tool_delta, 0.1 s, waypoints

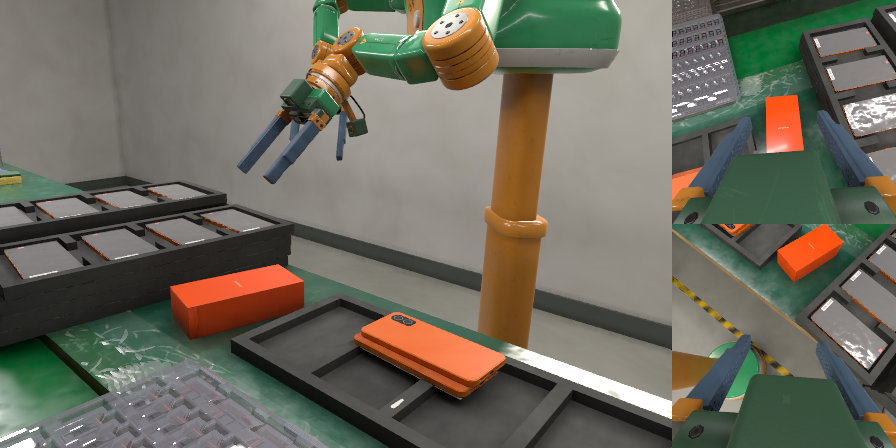R -37 137 982, -7 80 -59, -99 1 14, 80. L -107 122 709, -59 71 -38, -55 -1 84, 80. Camera 331, 0 27 96, 100 -1 0

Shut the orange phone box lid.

done
